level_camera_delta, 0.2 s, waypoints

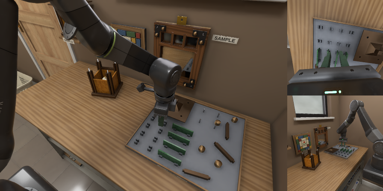R 61 472 386, -1 100 0, 29 0 96, 27. Base. Camera 596, -2 66 75, 100 3 0

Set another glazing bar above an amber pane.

R572522401500492500500 B500500500
